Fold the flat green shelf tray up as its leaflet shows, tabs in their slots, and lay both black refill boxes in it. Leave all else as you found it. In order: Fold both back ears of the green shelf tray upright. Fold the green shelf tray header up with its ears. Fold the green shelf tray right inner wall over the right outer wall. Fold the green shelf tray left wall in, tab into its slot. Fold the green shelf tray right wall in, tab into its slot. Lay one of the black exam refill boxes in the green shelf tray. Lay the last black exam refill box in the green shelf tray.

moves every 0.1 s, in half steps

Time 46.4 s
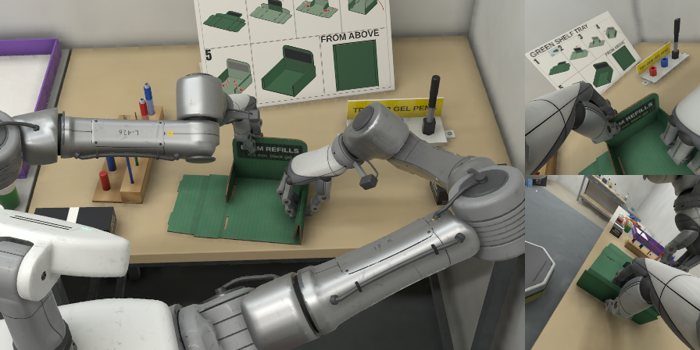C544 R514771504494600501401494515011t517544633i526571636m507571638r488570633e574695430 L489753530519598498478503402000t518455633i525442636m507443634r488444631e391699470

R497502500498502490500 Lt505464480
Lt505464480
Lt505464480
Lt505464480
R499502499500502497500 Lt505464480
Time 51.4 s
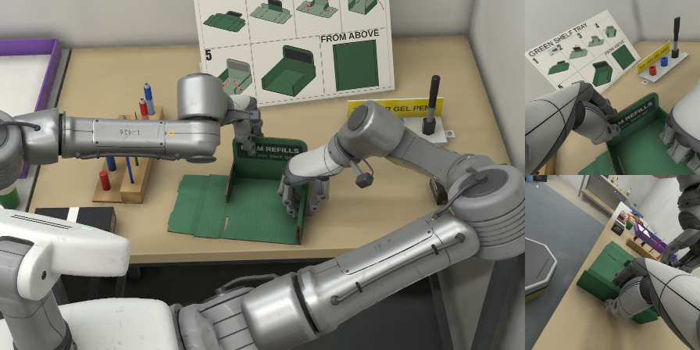C544 R513772505497600501401497515006t518544633i526566636m507566637r487566631e574696430 L489753530519598498478502402001t517457634i525440636m507441635r488443632e391699470

L498494496t500501500m500499500r500499500
L498486496t499504500i500497500m500496500r500496500
R499500499 L498476496t499508500i500493499m500492500r500489499
L498464496t498511501i500489499m499488500r501489499
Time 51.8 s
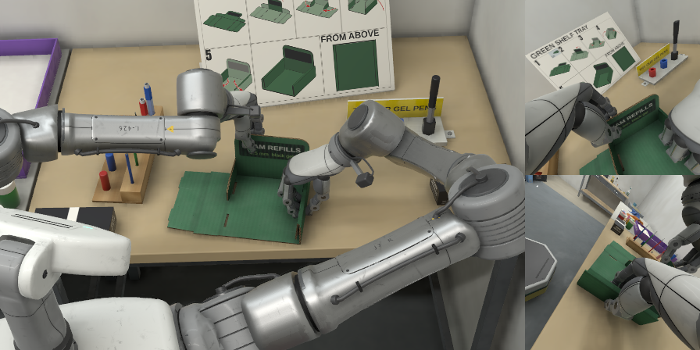C544 R514772505497600501401497515006t518544633i526566636m506566637r487565631e574695430 L489750529519598497478502402012t516463634i525434636m507434635r488435631e391698469

L499450499t498512500i499486498m499488500r501490499
R500500497500500500500 L488446492499498499500t498512500i499487498m500490500r500489500e498468493
R506500500 L459458476496496502500t498511500i500490500m500490500r500488501
R510500504500498500500 L435474461494496503500t498511500i500492501m500490500r500488501
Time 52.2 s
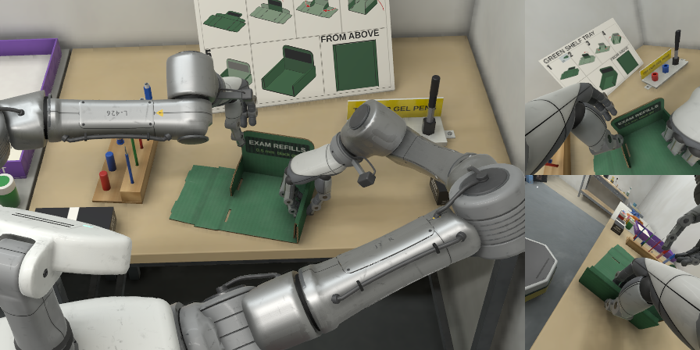C544 R515772505497600500401497515006t518544633i526567636m506565637r487563630e574695430 L484741526518598496480500402041t514477634i525419634m507420635r489421631e387691468

R514498505501496499500 L420492453492494503500t498511500i500492501m500489500r500489500
R519498506501494499500 L415502451492492503500t498511500i500491501m500489501r500489500
R520498508500494500500 L415506451492494503500t498511500i500490500m500489500r500489500e422484496
R521498506500494500500r500494497 L416508449489494503500t498511500i500490500m500489500r500489500e426484491
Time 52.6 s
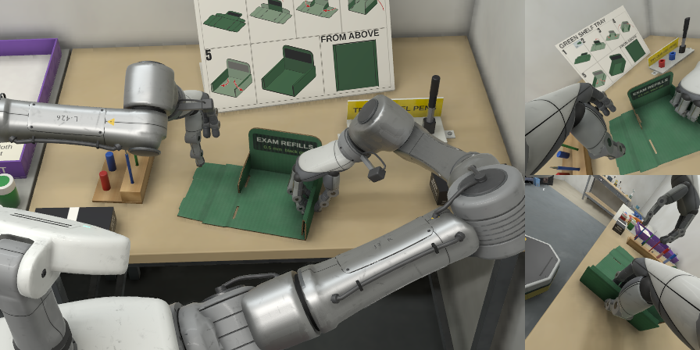C544 R519772507497600500401497511006t518544633i526567636m506565636r488562630e574697431 L467741516517598492485495401067t512490634i525407635m507407635r489407632e369687468

R521498506501494499500 L415512451489494503500t498511500i500489500m500489500r500489500e426492491
R520498508501496499500i498489496 L423526456492494503500t498511499i500489500m500489500r500489500
R517500508500496500500 L441554467494496503500t498511499i500490500m500489500r500489500
R517500505500494500500 L462574479494498503500t498511499i500490499m500490500r500490500
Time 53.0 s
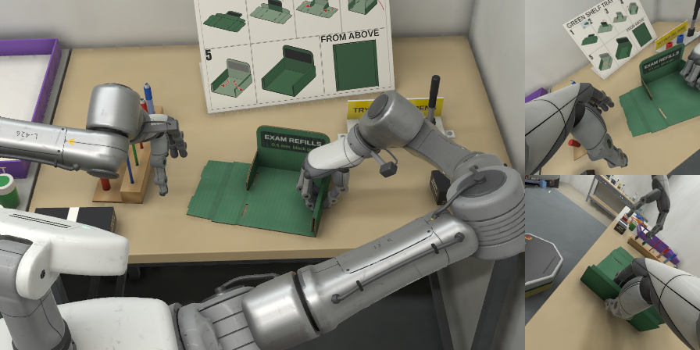C544 R523772509497600500400497507005t518545633i525567636m506565636r487562630e574698432 L452750508516598488489490401095t510504634i525393635m507392636r489393632e354687467

R516500506 L481576491m500493500r500492500
R510498504 L493560496i500496500
R504498498501498499500 L496530496
hold
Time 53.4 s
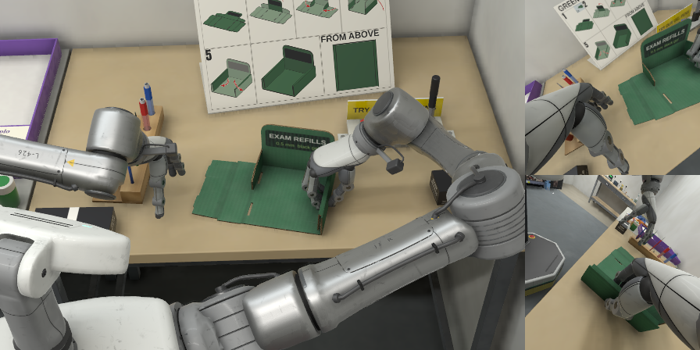C544 R525772510497600500400497505005t518545633i525567636m506565636r487561630e574699433 L451760507515598487489489401104t509510633i525387635m507387636r489387632e352695469

hold
hold
R499498501500496500500 L500500497
R500496503500490500500 L498500496499498499500
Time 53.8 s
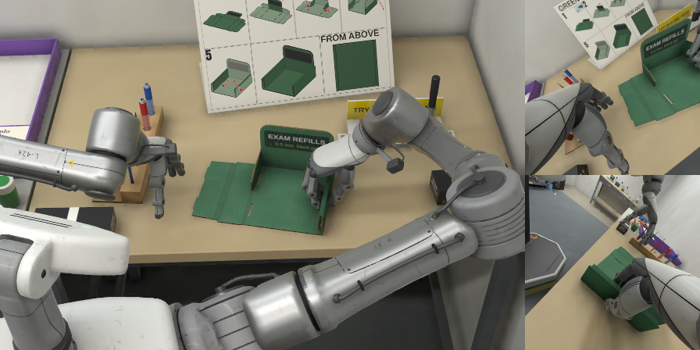C544 R525772510497600500400497503005t518545633i525567636m506565636r487561630e574700434 L451760507516598487489488401104t509510633i525388635m507387636r489386632e352695469

R502496504500486500500 L498500493
R502498504500484500500 L498500493499498499500e503496500
R500498506500482500500 L498500493
R502498507500482500500 L498498493499498499500
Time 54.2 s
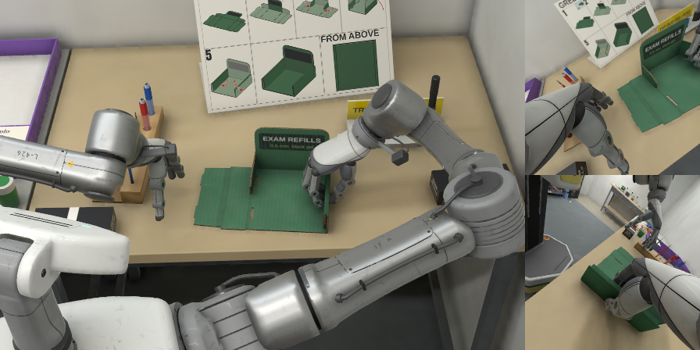C544 R526771512497600500401497490005t518545633i525567636m506565636r487561630e574704437 L451760506517598486490487401104t509510633i525388635m507387636r489386632e352694468

R500498508500482500500 L498500493
R499498507500482500500 L498500493499498499500
R499498504501486499500 L498500493
R499498501501490499500
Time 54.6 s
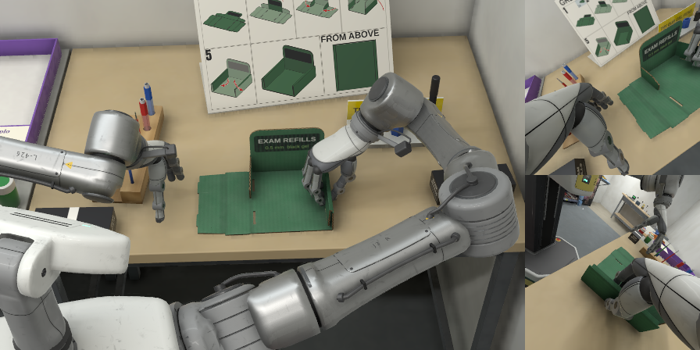C544 R526772514497600499402497479005t518545632i525567636m506565636r487561630e573709442 L451761505517597485492486401104t509510633i525388635m507387636r489386632e352694468

R499498499 L500498494
hold
hold
hold
L500514500
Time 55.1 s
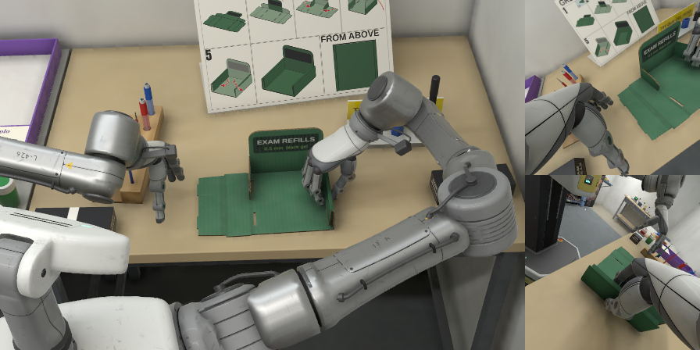C544 R526772514497600499403497478005t518545632i525567636m506565636r487561630e573709443 L451761505517597485491486401104t509510633i525388635m507387636r489386632e352694468

R500496497500500503500 L504530501500502500500
R501498499499500516500e499504504 L504536501
R504500498500500530500 L506530500
R508498497501500534500 L506520497
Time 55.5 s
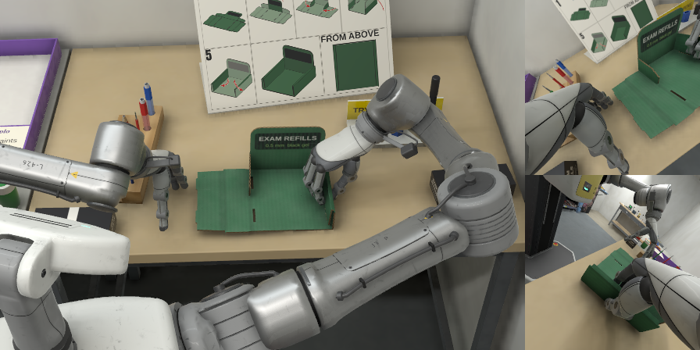C544 R526771514486599499404486478005t518545632i525567636m506565636r487561630e573709442 L452768506517597485491486401104t509510633i525388635m507387636r489386632e353699470

R511500497501500531500 L508512497
R506500497499500518500 L515504498
L523500499
L523498499
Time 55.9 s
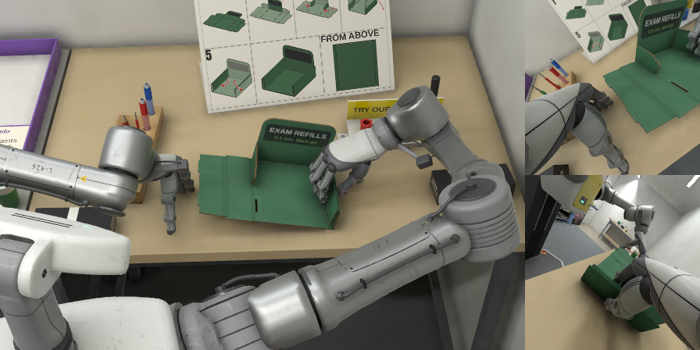C544 R527772514471596498407472478004t518546632i525567636m506565636r487561630e574712442 L456769506517597485491486401104t509510633i525388635m507387636r489386632e357701471

L514498499
L507498498
R499496499
hold
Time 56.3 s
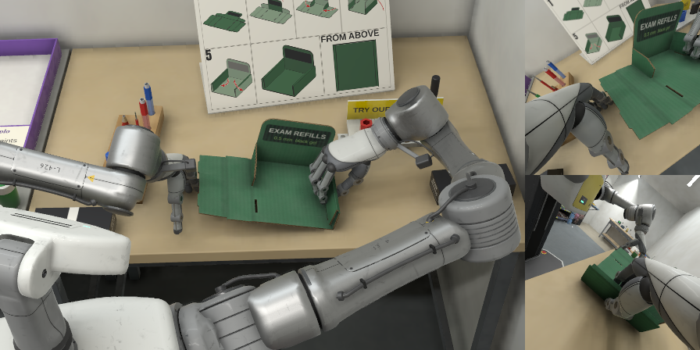C544 R527772514472596498407472478004t518546632i525567636m506565636r487561630e574712442 L458769506517597485491486401104t509510633i525388635m507387636r489386632e359701471

hold
L501498496
L503498497
L504498498
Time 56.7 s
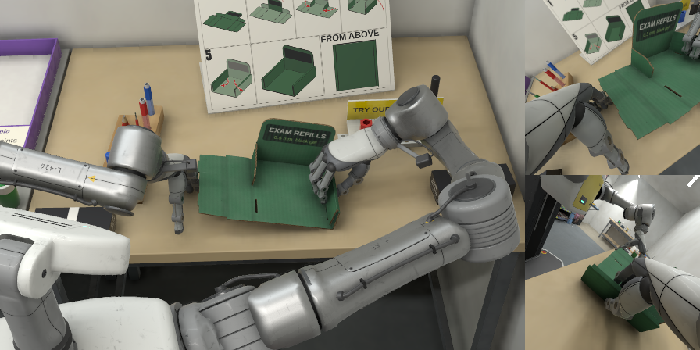C544 R527772514472596498407472478004t518546632i525567636m506565636r487561630e574712442 L459769506517597485491486401104t509510633i525388635m507387636r489386632e359701471

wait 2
L497498497
hold
L501498499
L504498498
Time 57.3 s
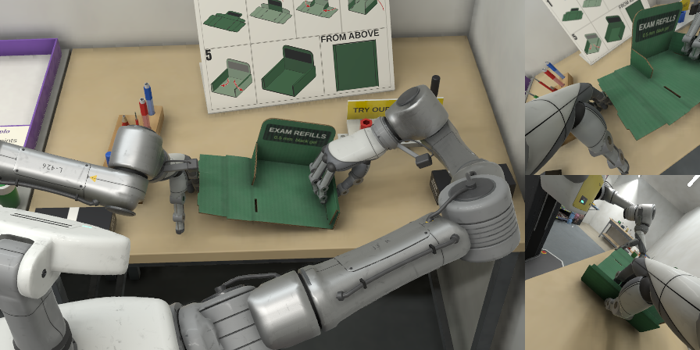C544 R527772514472596498407472478004t518546632i525567636m506565636r487561629e574712442 L459769506517597485491486401104t509510633i525388635m507387636r489386632e360701471

hold
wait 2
L501498499
L504498498
hold
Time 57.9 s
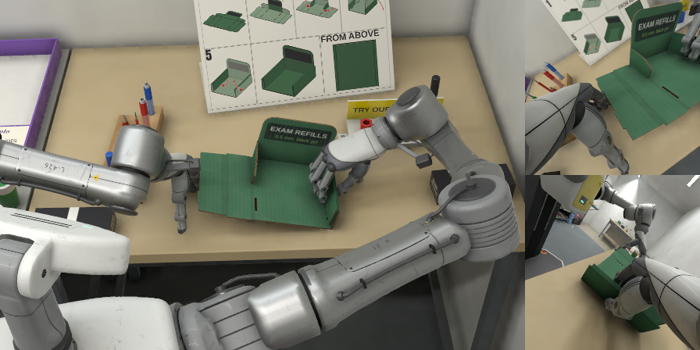C544 R527772514472596498407472478004t518546632i525567636m506564636r487561629e574712442 L460769506517597485491486401104t509510633i525388635m507387636r489386632e361702472

hold
hold
hold
R497498497500500494500 L490498496
R496496496501500487500 L483498495e489496498
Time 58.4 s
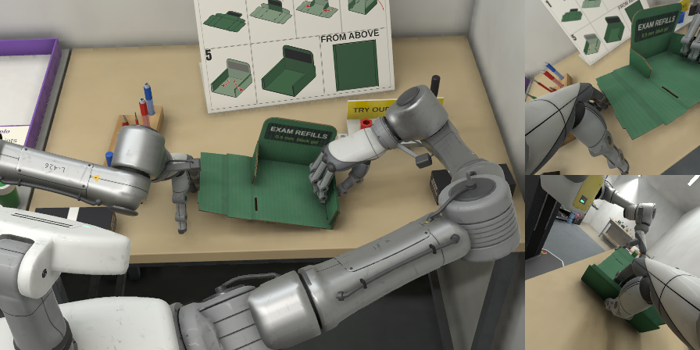C544 R527772514473596498406474478004t518546632i525567636m506564636r487561629e574711442 L460769506517597485491486401104t509510633i525388635m507387636r489386632e360702472

R493494496502500483500 L481498496e489496498
R494496497502500483500 L486498498e493498499
R499496499501500490500
L501498499
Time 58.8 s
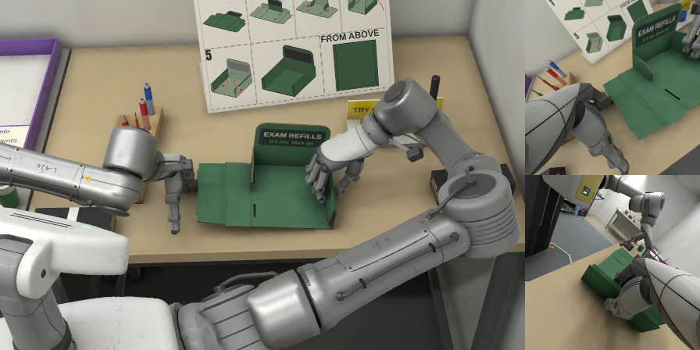C544 R527771514484599499404484478004t518546632i525567636m506564636r487561629e573709442 L457769506517597485491486401104t509510633i525388635m507387636r489386632e358701471

R500498497 L507498498
L510498498
hold
hold
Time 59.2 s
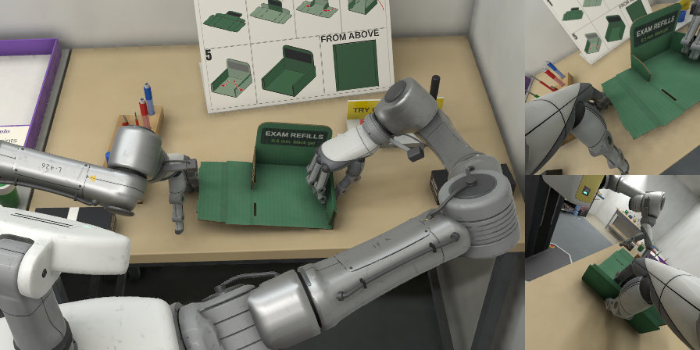C544 R527771514484599499404484478004t518546632i525567636m506564636r487560629e573709442 L459770506517597485491486401104t509510633i524388635m507387636r489386632e360701471

hold
R494498497501500490500 L503494497i501500500
R491498497501500482500 L506492497
R490496496501500476500r500495498 L507492498501506499500i502500500
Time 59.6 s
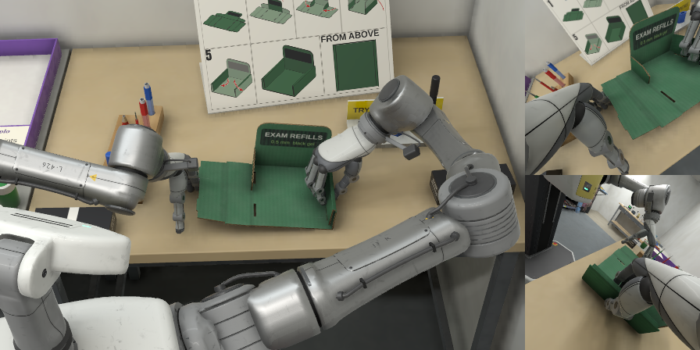C544 R527772514490600499403491478004t518545633i525567636m506564636r487560629e573709442 L459769506517597485491486401104t509510633i523388635m507387636r489386632e360700471

R489498498502498472500r501493497 L507492501503514500500
R490498499502498472500r501492496 L503488503506524500500
R491498497500500473500r501491495 L500484503508532500500i503499500
R491500497501500476500m500495498r501491495 L503478503508536500500i504499500
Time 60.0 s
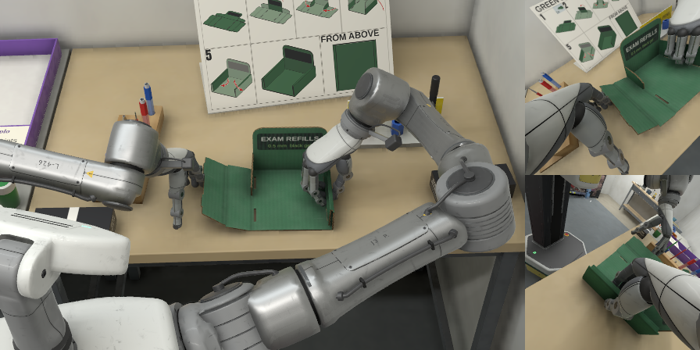C544 R526772514511599500403510477005t518544633i525566635m506563636r487557628e572708444 L460767507515598486476490403104t509510633i524388635m507387636r489386632e358700471

R493502499502500477500t504521491i499490497 L509472505508538500500
R496502499502500483500 L514470508510540501500
R497502497501500490500 L517472508510540501500e506484497
R499502499 L520476502509538503500
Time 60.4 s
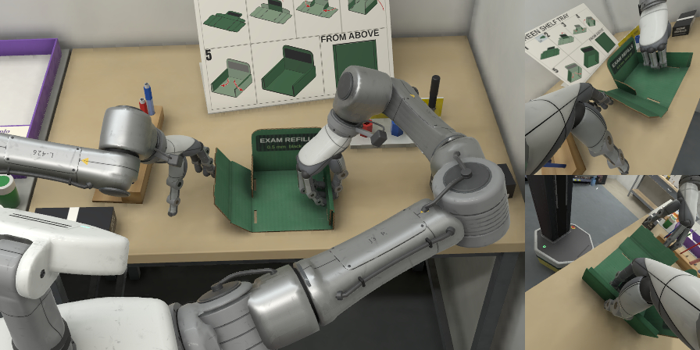C544 R526771514522597500405522478005t517543634i525565635m506562635r488556627e571708446 L462761509511599489450496413104t509510633i526388635m507387636r489386632e357698470

L520478496509534503500
L511486497506522500500
hold
L499498499i500500499
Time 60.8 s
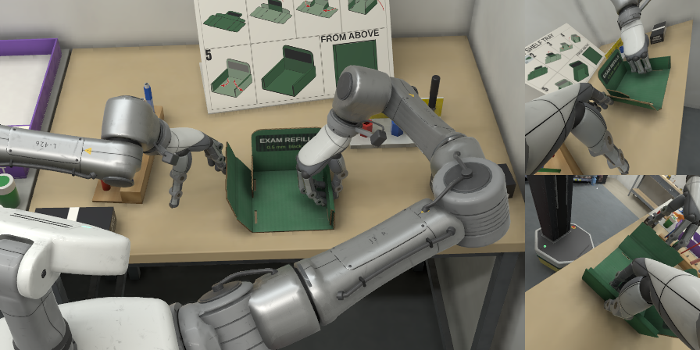C544 R526771514523597500405522477005t517542634i525565635m506562635r488556627e571708446 L465758509508599491437499423104t509510633i526388635m507387636r489386632e358696470

hold
L501496499501504501500t501496501i499501500m500502500r500502500
L513488507504522504500t501493501i499503501m500505500r500506500
L525478515507540507500t501491501i499507501m500508500r500509500
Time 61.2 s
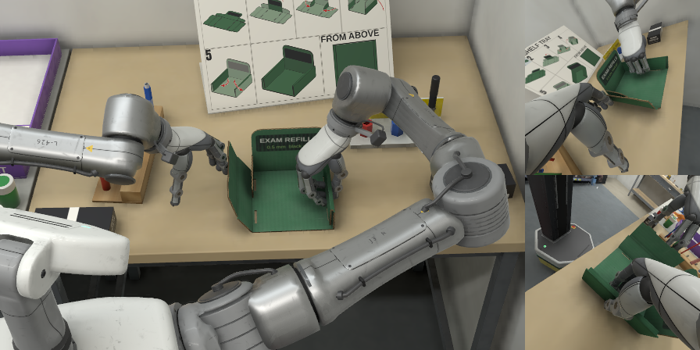C544 R526771514523597500405522477005t517542634i525565635m506562635r488556627e571708446 L466758510506599492431498427100t509506634i525391635m507389635r489389632e360696470

L536474511509548511500t502490500i500509500m500510500r500510500
L538476503509546511500t502491500i500510500m500511500r500510500
L541482497507544507500t501491500i501509500m500511500r500510500
L538486497506544503500t501491500i501509500m500511500r500511500
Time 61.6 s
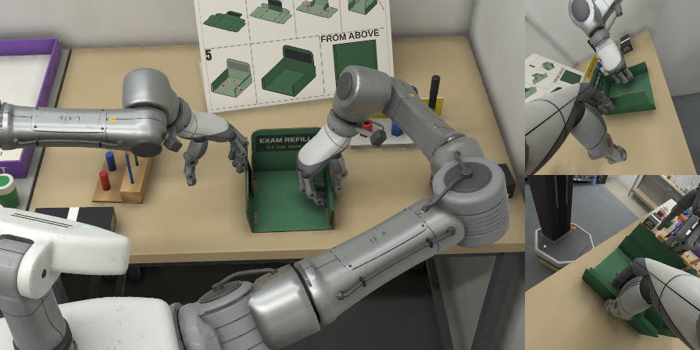C544 R526771514523597501405522477005t517542634i525565635m506562635r488556627e571708446 L474753512497600497411496454075t511494634i525404636m506403635r489402632e370695471

L538496497506544497500t502490500i500509500m500510500r500511500
L539504496505542488500t502491500i500509500m500510500r500511500
L538514494504538484500t501491500i500510500m500509500r500511500
L535518494504534484500t501492500i500505499r500505500
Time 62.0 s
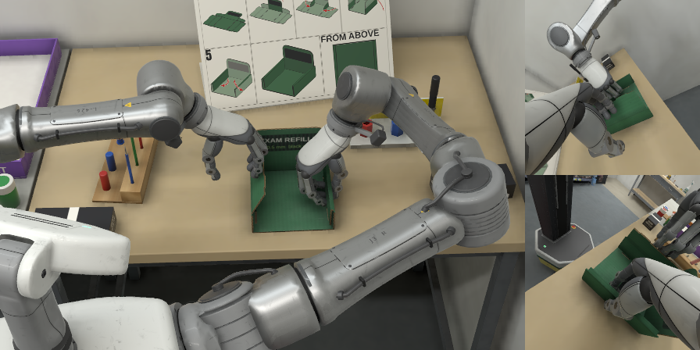C544 R526771514523597500405522477005t517542634i525565635m506562635r488556627e571708446 L483754512503600500401503484049t513483634i525416636m506420635r489416632e376704473

L528520496502522489500t500498500i500505499m501502500r500505500e524538503
L520520496503508491500t500497500i500503500
L510520495501502496500t500498499m501500500
L501520496500500497500t501490498i500503500m500502500
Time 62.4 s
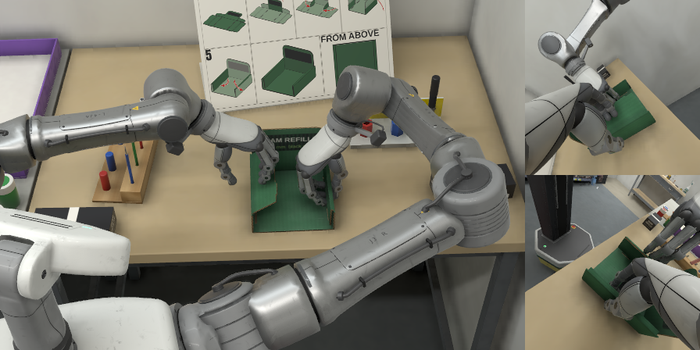C544 R526771514523597501405522477005t517542634i525565635m506562635r488556627e571708446 L488757512511599501401511494040t514478634i524424635m507422635r489421632e378710473

Lt500499500i501498501m500499501
Li501497501
Li501496501m500498500
L496504499
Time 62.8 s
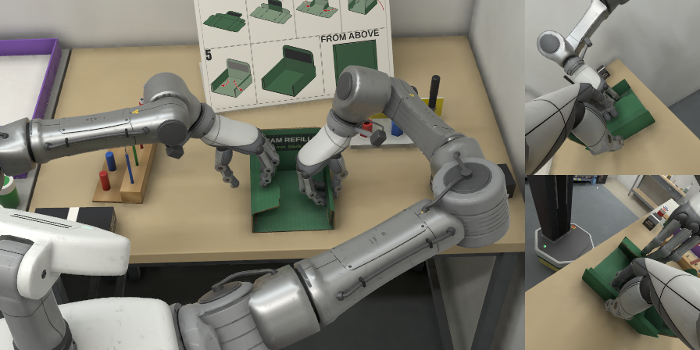C544 R526771514523597501405522477005t517542634i525565635m506562635r488556627e571708446 L488759512512599501401512494038t514477634i525423635m507422636r489421632e378711474

Li500496501
L497504497
L500512497i500496500
L501520499
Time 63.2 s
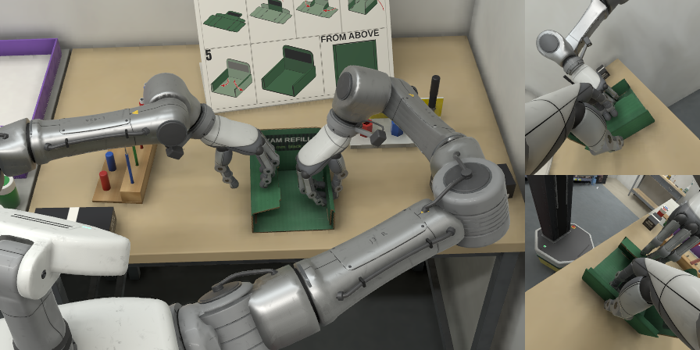C544 R526771514523597501405522477005t517542634i525565635m506562635r488556627e571708446 L488759512512599501401512494039t514477634i525423635m507421635r489421632e378712474

L503524500500500503500i501495500
L503524500500500506500
L504524498i500501500
L506522497500498506500i500503500
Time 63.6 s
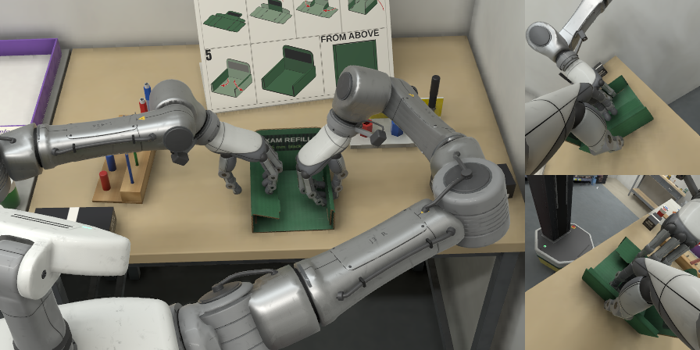C544 R526771514523597501405522477005t517542634i525565635m506562635r488556627e571708446 L489764512510599501401510494041t514477634i525418635m507422634r489421632e380714474

L501516499500498506500m500499502
hold
Lm499500502
hold
